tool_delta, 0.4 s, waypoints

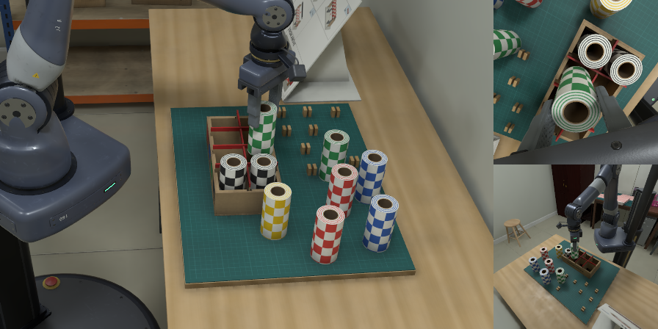R 79 813 1143, 1 100 0, -63 0 -78, 49. Base. Camera 1861, 4 63 77, 100 -6 0

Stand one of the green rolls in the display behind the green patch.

R500501547500500499497 B501500500
